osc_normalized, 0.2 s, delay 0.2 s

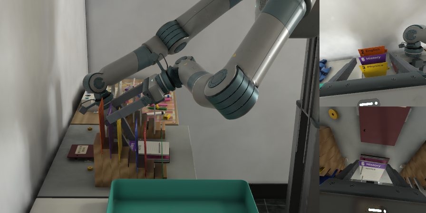R 562 7 45, -46 2 -89, -4 -100 0, 104. L 603 190 245, 87 -1 -50, -1 -100 0, 128. Base. Camera 477 1567 760, -1 -94 -34, -100 1 1

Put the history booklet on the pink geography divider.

[-0.003, -0.002, 0.000, 0.000, 0.000, 0.000, -0.50, 0.000, 0.000, 0.000, 0.000, 0.000, 0.000, -1.00, 0.000, 0.000, 0.000]
